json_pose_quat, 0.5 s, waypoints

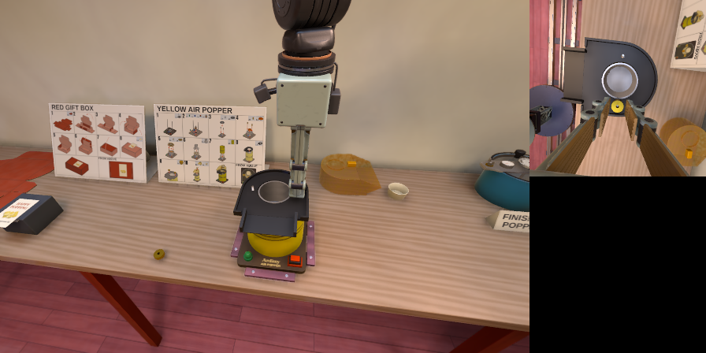R 620 346 200, 0 0 -100, 100 -3 0, 33. Base. Camera 202 349 545, 77 13 -62, 14 -99 -3
{"arm": {"position": [0.620, 0.346, 0.200], "rotation": [0.001, 0.717, 0.697, 0.000], "gripper": 0.033}, "base": [0.000, 0.000, 0.000]}

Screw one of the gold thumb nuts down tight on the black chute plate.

{"arm": {"position": [0.619, 0.346, 0.200], "rotation": [0.001, 0.383, 0.924, 0.001]}}
